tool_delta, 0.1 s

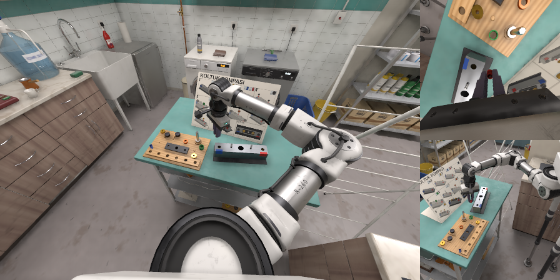R 33 477 463, -1 100 1, -51 -1 86, 12. Camera 1466, 0 75 66, 100 0 0

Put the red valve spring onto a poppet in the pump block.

R462462483501501492488
